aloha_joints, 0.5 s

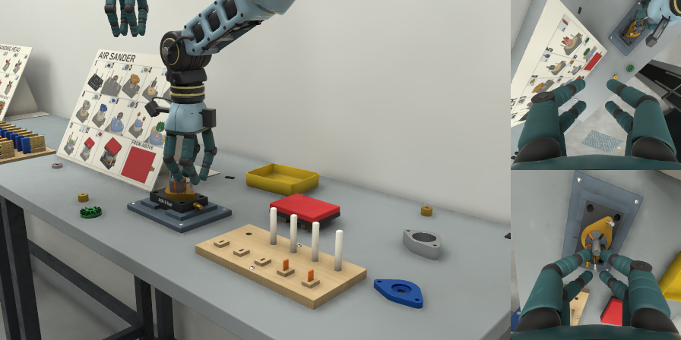R joints 73 19 -116 101 -115 63 -106, 343 -28 962, 0 1 -100, 95 31 1, 8, tips 19 -12 131, 19 12 131, -19 13 131, -19 -13 131. L joints 103 60 -101 129 -85 86 -72, 372 191 1212, 0 0 -100, -76 -65 0, 28, tips 18 22 131, 19 -22 131, -19 -22 131, -19 22 131. Torso joints 932. Base. Camera -238 -785 1258, 67 68 -29, 71 -70 -1
[1.794, 1.054, -1.762, 2.251, -1.488, 1.503, -1.256, 0.25, 0.018, 0.022, 0.131, 0.019, -0.022, 0.131, -0.019, -0.022, 0.131, -0.019, 0.022, 0.131, 1.273, 0.323, -2.032, 1.759, -2.002, 1.094, -1.847, 0.07, 0.019, -0.012, 0.131, 0.019, 0.012, 0.131, -0.019, 0.013, 0.131, -0.019, -0.013, 0.131, 0.932, 0.000, 0.000, 0.000]

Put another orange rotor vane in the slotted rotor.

[1.771, 0.974, -1.748, 2.043, -1.481, 1.508, -1.383, 0.25, 0.019, 0.022, 0.130, 0.019, -0.022, 0.131, -0.019, -0.023, 0.131, -0.019, 0.023, 0.131, 1.372, 0.430, -1.978, 1.946, -1.952, 1.186, -1.727, 0.13, 0.019, -0.015, 0.132, 0.019, 0.015, 0.132, -0.019, 0.015, 0.131, -0.019, -0.015, 0.131, 0.932, 0.000, 0.000, 0.000]
